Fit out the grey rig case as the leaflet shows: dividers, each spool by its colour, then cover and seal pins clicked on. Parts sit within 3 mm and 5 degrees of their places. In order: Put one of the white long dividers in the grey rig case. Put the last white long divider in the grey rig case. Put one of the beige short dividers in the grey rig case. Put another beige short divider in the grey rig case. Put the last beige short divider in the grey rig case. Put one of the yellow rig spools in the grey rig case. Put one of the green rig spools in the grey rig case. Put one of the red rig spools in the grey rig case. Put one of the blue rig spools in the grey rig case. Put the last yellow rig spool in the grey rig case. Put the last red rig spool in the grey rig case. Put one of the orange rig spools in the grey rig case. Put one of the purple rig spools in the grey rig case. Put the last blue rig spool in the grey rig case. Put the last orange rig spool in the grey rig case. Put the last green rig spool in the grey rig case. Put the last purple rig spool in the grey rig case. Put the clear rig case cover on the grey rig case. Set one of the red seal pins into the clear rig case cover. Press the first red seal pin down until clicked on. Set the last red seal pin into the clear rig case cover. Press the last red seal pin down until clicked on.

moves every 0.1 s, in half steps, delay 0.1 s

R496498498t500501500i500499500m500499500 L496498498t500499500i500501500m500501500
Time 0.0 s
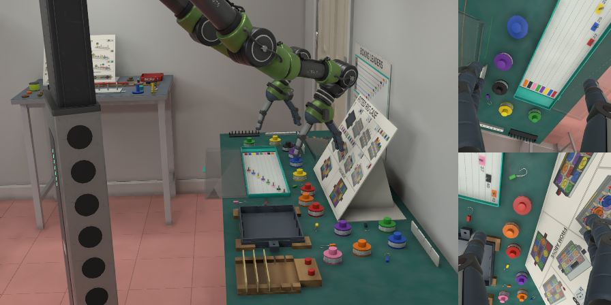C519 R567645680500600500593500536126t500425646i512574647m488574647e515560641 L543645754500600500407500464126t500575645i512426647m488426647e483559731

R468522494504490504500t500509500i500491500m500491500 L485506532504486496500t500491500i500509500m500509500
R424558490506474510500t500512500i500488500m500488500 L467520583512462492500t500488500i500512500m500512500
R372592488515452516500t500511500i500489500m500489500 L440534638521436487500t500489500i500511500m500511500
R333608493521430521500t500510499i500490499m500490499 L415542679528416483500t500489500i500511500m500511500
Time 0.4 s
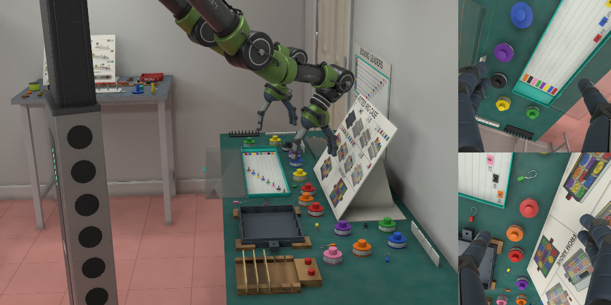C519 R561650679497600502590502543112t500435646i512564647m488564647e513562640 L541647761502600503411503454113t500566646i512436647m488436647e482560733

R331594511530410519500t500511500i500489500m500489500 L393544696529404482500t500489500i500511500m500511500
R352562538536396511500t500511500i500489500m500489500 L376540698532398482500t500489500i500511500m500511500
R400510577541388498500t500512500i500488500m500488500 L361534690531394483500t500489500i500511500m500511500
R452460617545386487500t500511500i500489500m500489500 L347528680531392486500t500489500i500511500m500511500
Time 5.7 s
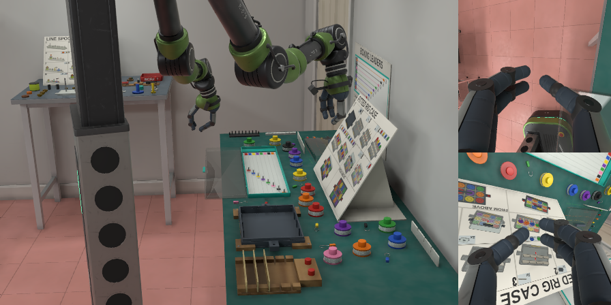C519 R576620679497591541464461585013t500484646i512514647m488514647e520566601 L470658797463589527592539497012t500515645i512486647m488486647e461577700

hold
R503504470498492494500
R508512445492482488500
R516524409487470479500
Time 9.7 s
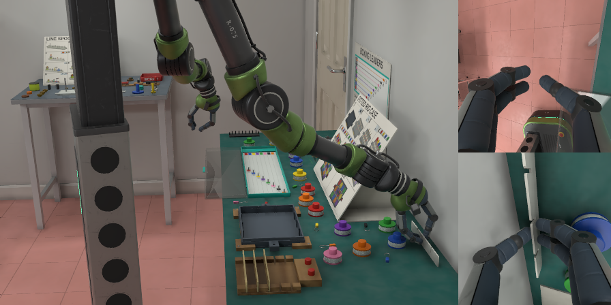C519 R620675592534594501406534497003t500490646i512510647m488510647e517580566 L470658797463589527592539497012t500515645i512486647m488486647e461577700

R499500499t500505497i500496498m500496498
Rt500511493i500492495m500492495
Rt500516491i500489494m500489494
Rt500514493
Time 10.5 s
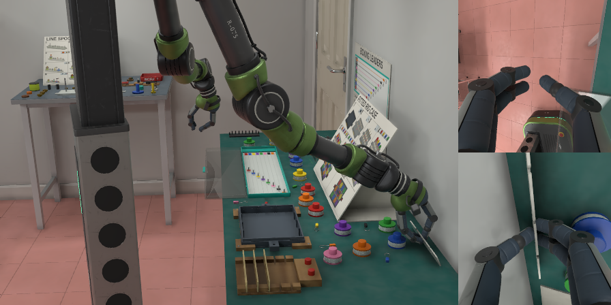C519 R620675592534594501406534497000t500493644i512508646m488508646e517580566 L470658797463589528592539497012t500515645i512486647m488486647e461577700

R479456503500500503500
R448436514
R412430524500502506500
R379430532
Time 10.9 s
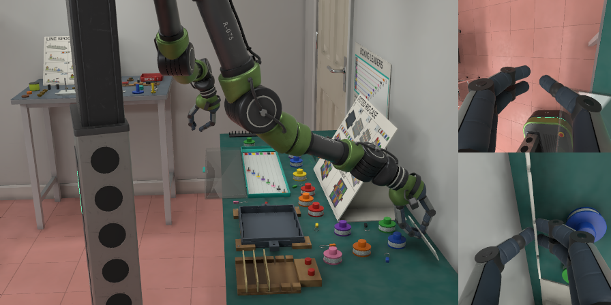C519 R618670592534594500406534498000t500493644i512508646m488508646e511582564 L471658797463589527592540497012t500515645i512486647m488486647e461577700

R360436535501502504500
R349448537502502506500
R346462540501504507500
R351478543499504511500
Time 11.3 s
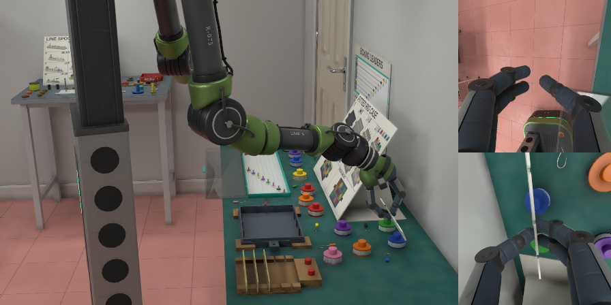C519 R598660598532595500405532499000t500493644i512508646m488508646e491586557 L470658797463589527592539497012t500515645i512486647m488486647e461577700

R357490546498502515500
R357504552497500521500
R352514556497500527500
R348524560497500532500
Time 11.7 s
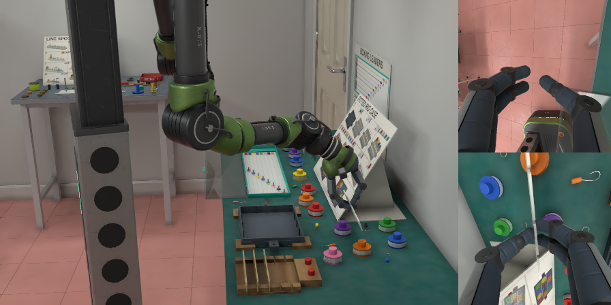C519 R574657606525597499403525500000t500493644i512508646m488508646e481586550 L470658797463589528592539497012t500515645i512486647m488486647e461577700

R350528563495498534500
R354534562495498537500t500512494i500488494m500488494
R363534560494498535500
R385530551495498531500
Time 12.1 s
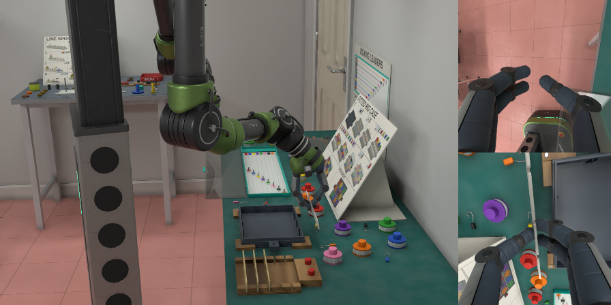C519 R550661616508600497400508498000t500493644i512508646m488508646e481586547 L470658797463589528592539497012t500515645i512486647m488486647e461577700

R410522540496498525500
R443514523
hold
hold
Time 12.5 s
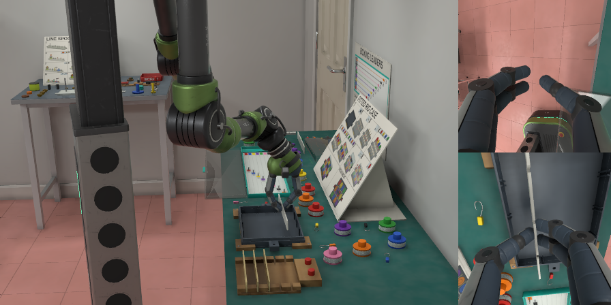C519 R534665623494600494400494497000t500493645i512508646m488507646e484586550 L470658797463589528592539497012t500515645i512486647m488486647e461577700

R497502500
R499500499501502501500
hold
hold
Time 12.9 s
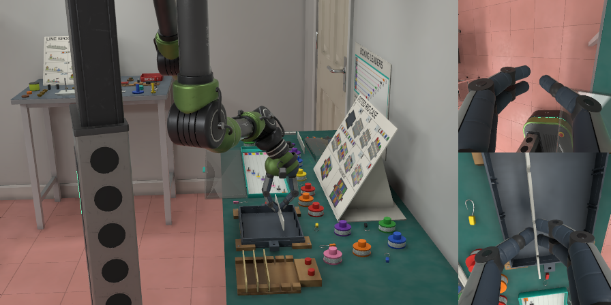C519 R533666623492600494400492497000t500493645i512508646m488507646e484586550 L470658797463589528592539497012t500515645i512486647m488486647e461577700

R499500499500500500500
R499502499
R499506499
R499510499
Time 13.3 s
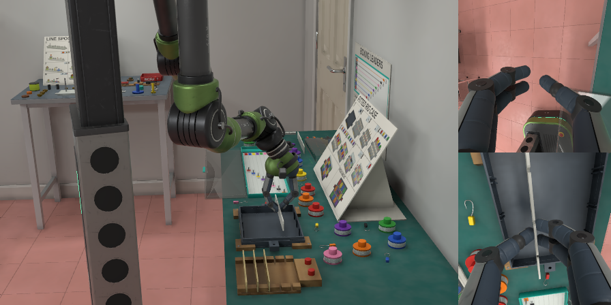C519 R533666623492599494400492498000t500493645i512508646m488507646e484586551 L470658797463589527592539497012t500515645i512486647m488486647e461577700

R499512499
R500516500
R500518503
R500518503
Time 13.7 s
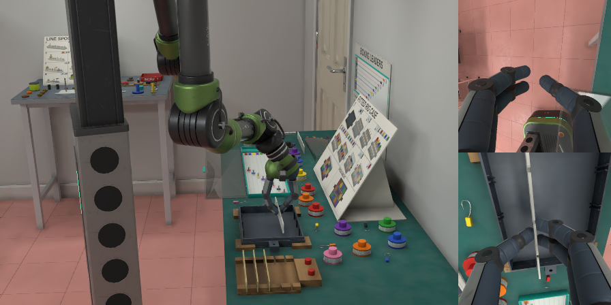C519 R533668624492599494400492498000t500493645i512508646m488507646e484586551 L470658797463589528592539497012t500515645i512486647m488486647e461577700

R499518501503500500500
R497518497506500500500
R499520496508502501500
R499518496508500501500
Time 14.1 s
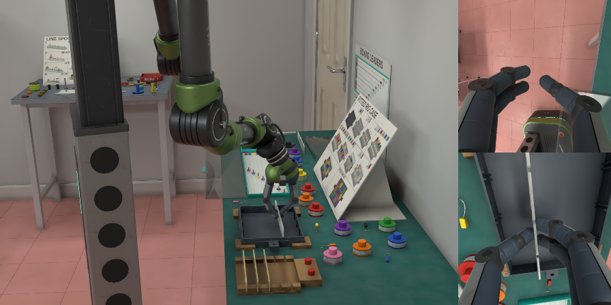C519 R533671624492600495400492498000t500493645i512508646m488507646e485586552 L470658797463589527592539497012t500515645i512486647m488486647e461577700

R499518496
R499512496504500499500
hold
hold
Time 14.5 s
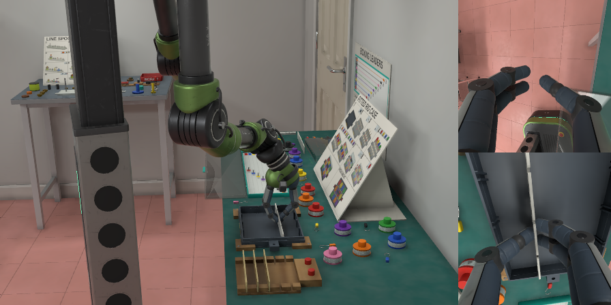C519 R533674624492600499400492498000t500493645i512508646m488507646e484586551 L470658797463589527592539497012t500515645i512486647m488486647e461577700

Rt500512495i500488494
R499500499
hold
Rt500509496i500491496m500491496
Rt500503499i500497499m500497499
Rt500499500i500501500m500501500
Rt500498500i500502500m500502500
Rt500497500i500503500m500503500
Rt500496500i500504500m500504500
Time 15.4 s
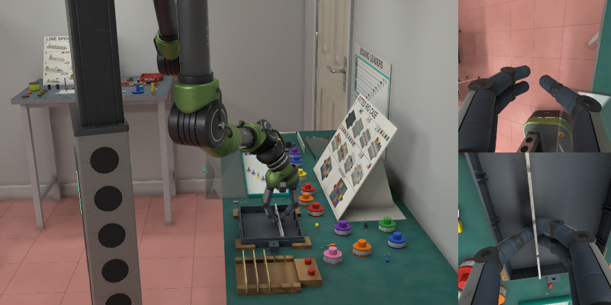C519 R533674624492600499400492498001t500491645i512509646m488509646e484586551 L470658797463589527592539497012t500515645i512486647m488486647e461577700

Rt500494500i500505500m500505500
Rm500503500
Ri500502500m500502500
hold
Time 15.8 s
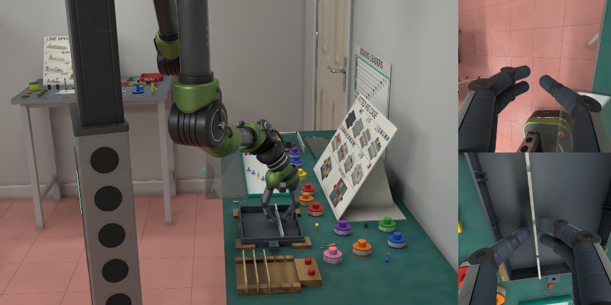C519 R533674624492600499400492498011t500485645i512514646m488514646e484586551 L470658797463589528592539497012t500515645i512486647m488486647e461577700

R500496497
R500484497
R500470497
R499452499
R497442497t500499500
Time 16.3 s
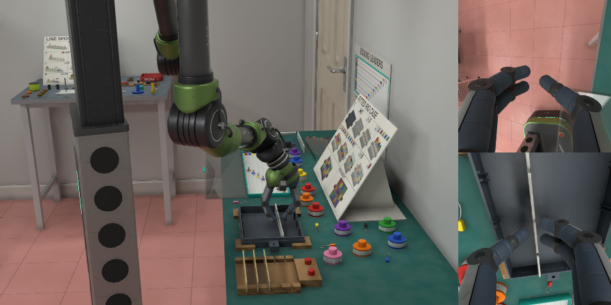C519 R533673624492600499400492498012t500485645i512514646m488514646e484586551 L470658797463589527592539497012t500515645i512486647m488486647e461577700

R497440497t500503499i500497499m500497499
R497448497t500501500i500499500m500499500
R499464499t500504499i500496499m500497499
Rt500509497i500493498m500493498
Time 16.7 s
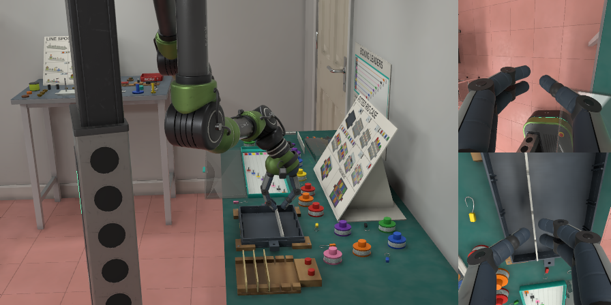C519 R533664624492600499400492498010t500486645i512513646m488513646e483586548 L470658797463589527592539497012t500515645i512486647m488486647e461577700

Rt500499501i500501501m500501501
Rt500497501i500502501m500502501
Rt500495502
hold
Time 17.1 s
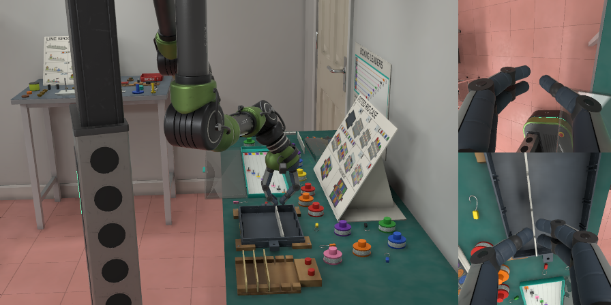C519 R533661624492600499400492498006t500488645i512511646m488511646e483586548 L470658797463589527592539497012t500515645i512486647m488486647e461577700

hold
hold
R501500499
hold
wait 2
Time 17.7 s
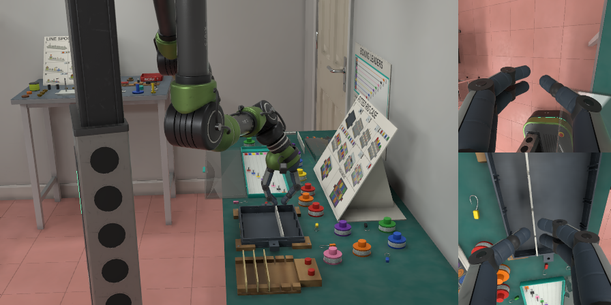C519 R533661624492600499400492498010t500486645i512512646m488513646e483586548 L470658797463589528592539497012t500515645i512486647m488486647e461577700

hold
B499502498
B498506490
B495513478
B493521466
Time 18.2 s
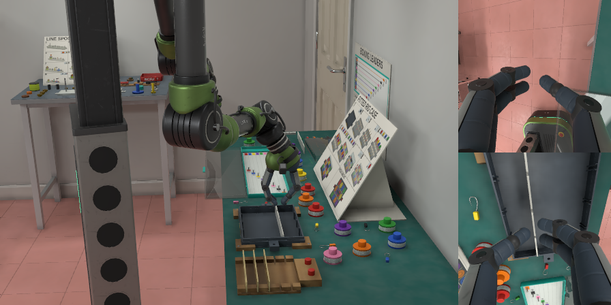C519 R533662623492600499400492500010t500486645i512512646m488513646e482586548 L473658797463589528592539495012t500515645i512486647m488486647e462577701

B490528455
B488534446
B487539437
B486544430
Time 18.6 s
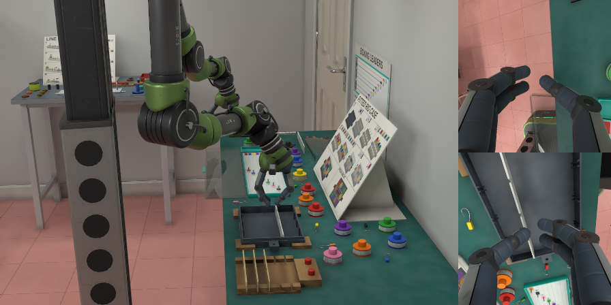C519 R527661623492600500401492513010t500486645i512512646m488513646e468586554 L492658803468589533590539483012t500515645i512486647m488486647e467577708

B485547425
B485549421
B485550419
B484551419
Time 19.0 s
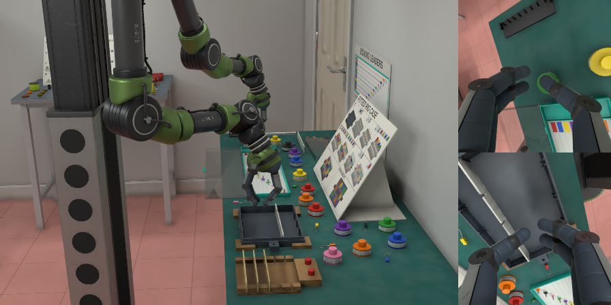C519 R520661623492600502407492535010t500486645i512512646m488513646e448586569 L525658807476589539584539463012t500515645i512486647m488486647e479577719

B484550421
B485548424
B487544429
B488539436
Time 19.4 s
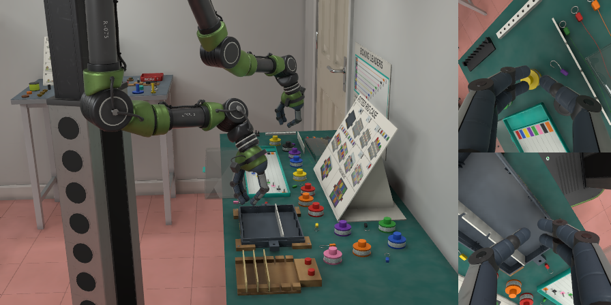C519 R512661626493600504417492555010t500486645i512512646m488513646e429586590 L559658804485589544574539445012t500515645i512486647m488486647e495577728

B489534444
B490528454
B492522465
B494514477
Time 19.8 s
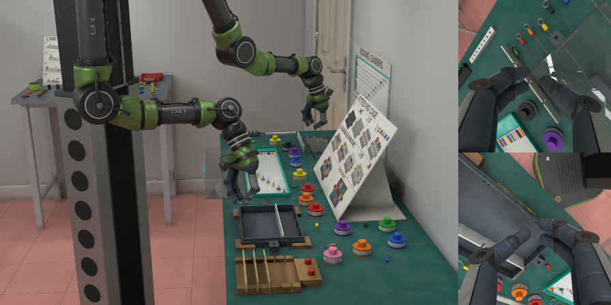C519 R507662628493600505426492567010t500486645i512512646m488513646e419586606 L581658796492589546564540434012t500515645i512486647m488486647e507577732

B497507488
hold
hold
hold
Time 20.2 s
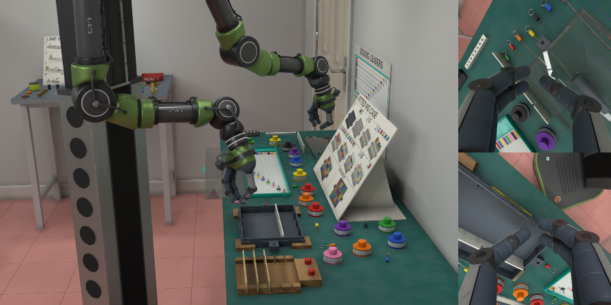C519 R506661629494600505428492569010t500486645i512512646m488513646e416586611 L585658795493589546562539432012t500515645i512486647m488486647e510577733

hold
hold
hold
hold
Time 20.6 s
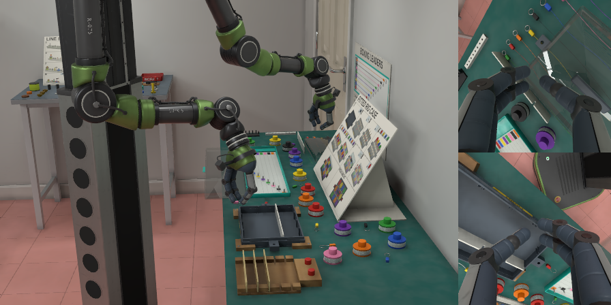C519 R506661629494600505428492569010t500486645i512512646m488513646e417586611 L585658795493589546562539432012t500515645i512486647m488486647e510577733

hold
hold
R498498494501512499500 L491500505499490496500
R496498490506528498500 L484504512495480491500
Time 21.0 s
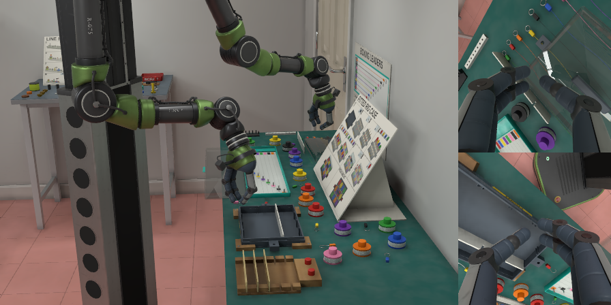C519 R506662628494600505428492569010t500486645i512512646m488513646e417586611 L585658795493589546562539432012t500515645i512486647m488486647e510577733

R495496483509548495500 L473510521490464485500
R494496476512562495500 L464514526487454479500
R493496471513572494500 L458516531484444476500
R493496468513578494500 L455518534483438472500
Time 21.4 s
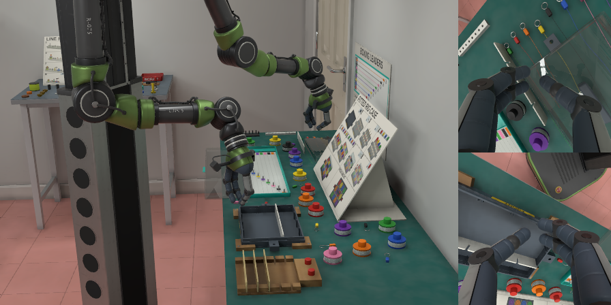C519 R506661626498599511448489585010t500486645i512512646m488513646e416586611 L581660798492591540577531444012t500515645i512486647m488486647e508578734

R493496468515580492500 L454518535483436472500
R493494468515582492500 L452520537483436472500
R492494470516582494500 L454518535483438472500
R492494470514582495500 L457518533485442474500
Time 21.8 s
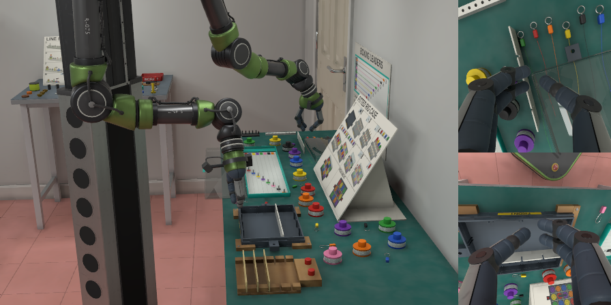C519 R505660621509598518489483598010t500486645i512512646m488513646e416586612 L574664803495596528595514472012t500515645i512486647m488486647e503579735

R492496470514582495500 L464514526487452479500
R492496470514582495500 L472510520491464484500
R492496470515582492500 L482506513495478491500
R493496468515582492500
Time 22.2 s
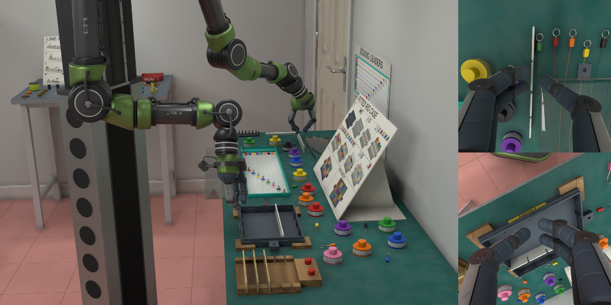C519 R505660617520596520532474591010t500486645i512512646m488513646e415586612 L569666807499598520600501498012t500515645i512486647m488486647e499580735

R493496471515582492500
R493496471516582494500
R493496471516582494500
R493496471516582494500
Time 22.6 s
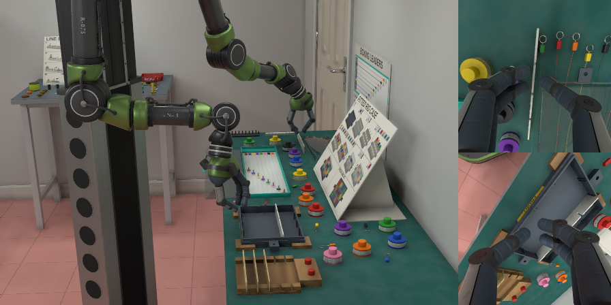C519 R504659612533593516567466566010t500486645i512512646m488513646e413586613 L569667808500598520600500501012t500515645i512486647m488486647e499580735

R493494471514582495500
R493494471514582495500
R493494471516582494500
R493496471515582492500
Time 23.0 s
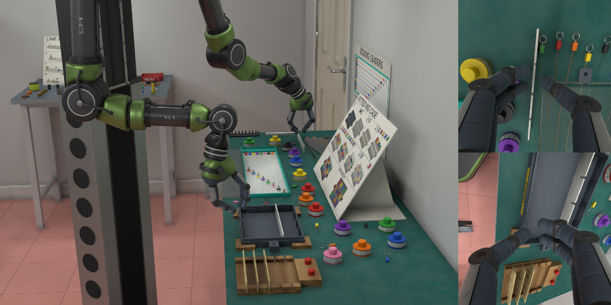C519 R504658607541591506587459527010t500486645i512512646m488513646e412586614 L569667808500598520600500501012t500515645i512486647m488486647e499580736

R495496473515582492500
R495496473515582492500
R496496471516582494500
R495496470516582494500
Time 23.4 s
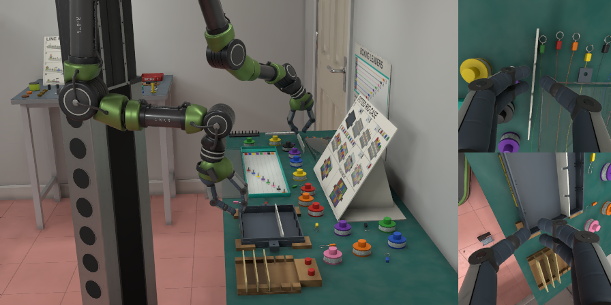C519 R504658603545589494588455482010t500486645i512512646m488513646e410586615 L569667808500598520600500500012t500515645i512486647m488486647e499580736

R496498466516582494500
R498500464517580495500
R500502460519580497500
R501504459519580497500
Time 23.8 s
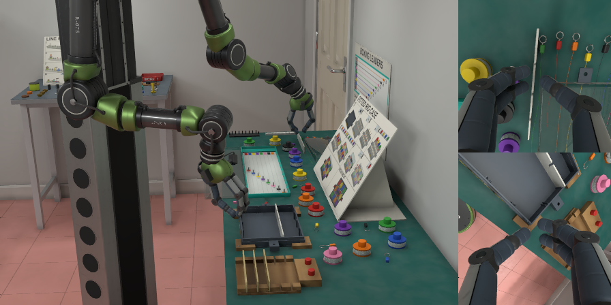C519 R504658597542589483569456442010t500486645i512512646m488513646e410585616 L569667808500598520600500500012t500515645i512486647m488486647e499580736

R501506456519582497500
R503506455520582496500
R503508452521582497500
R503508449521580497500
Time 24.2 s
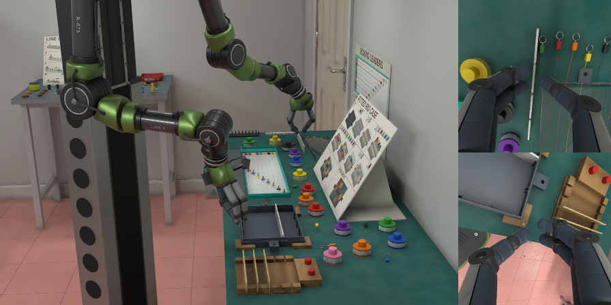C519 R504659590533591475536464414010t500486645i512512646m488513646e411586617 L569667808500598520600500500012t500515645i512486647m488486647e499580736

R503508449521580500500
R503508449520580498500
R505508448520582498500
R503508449521582497500
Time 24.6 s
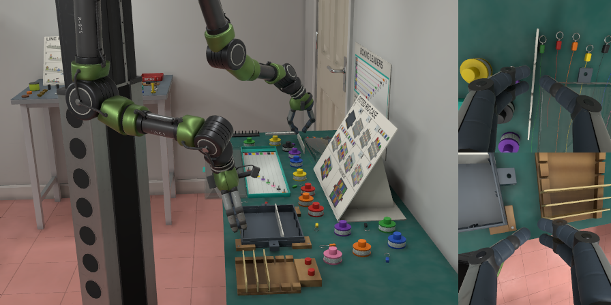C519 R505660582522594474494474404010t500486645i512512646m488513646e415586617 L569667808500598520600500500012t500515645i512486647m488486647e499580736

R503508449521582497500
R503508449521580497500
R505508448520580498500
R505510448520580498500
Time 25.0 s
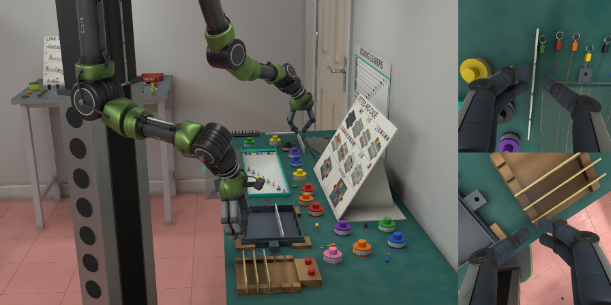C519 R506662574512597478452486414010t500486645i512512646m488513646e418586616 L569667808500598520600500500012t500515645i512486647m488486647e499580736

R505508448520580498500
R503508446520580498500
R502508448520582498500
R502508448520582498500
